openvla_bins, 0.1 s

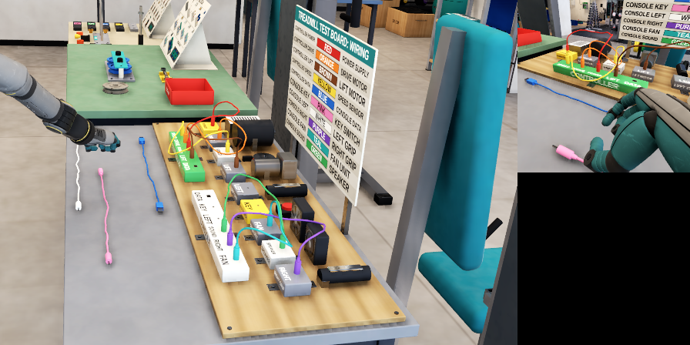R -411 -57 1766, -25 47 85, 95 -4 31, 10, tips 14 23 91, 14 56 92, 5 36 62. Base. Camera 1542, 7 -92 -38

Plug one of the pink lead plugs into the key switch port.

127 134 133 129 128 128 34 128 128 128 128 128 128 128 128 128 128 128 128
